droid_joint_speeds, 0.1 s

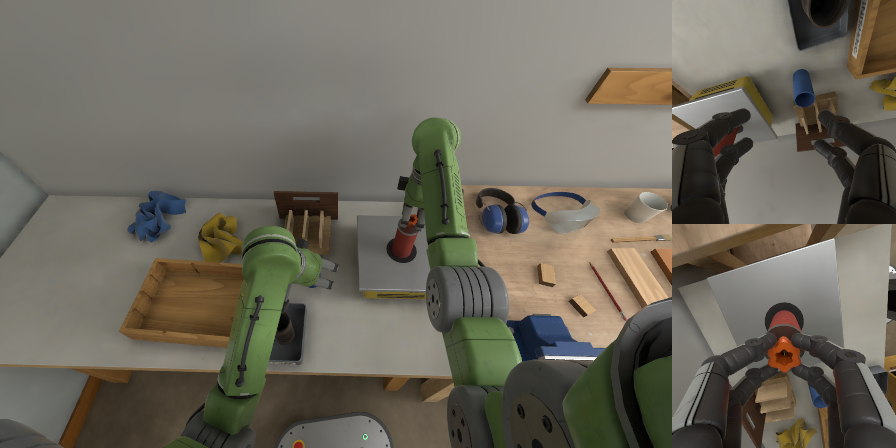R joints 8 6 66 36 51 -137 -114, 566 -266 153, 0 0 -100, -93 37 0, 15, tips 19 -15 145, 18 16 145, -18 16 146, -18 -16 146. L joints -28 -5 16 122 51 -136 -38, 446 6 167, 39 -21 -90, 46 89 0, 72, tips 19 44 146, 18 -44 146, -18 -44 146, -18 44 146. Torso joints 844. Base. Camera 106 -10 787, 59 -8 -80, -13 -99 0

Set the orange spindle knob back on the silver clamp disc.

[0.00, -0.05, 0.31, -0.40, -0.17, 0.25, 1.88, 1.00, 0.000, 0.000, 0.000, 0.000, 0.000, 0.000, 0.000, 0.000, 0.000, 0.000, 0.000, 0.000, 0.00, 0.00, 0.00, 0.00, 0.00, 0.00, 0.00, 0.43, 0.000, 0.000, 0.000, 0.000, 0.000, 0.000, 0.000, 0.000, 0.000, 0.000, 0.000, 0.000, 0.000, 0.000, 0.000, 0.00]
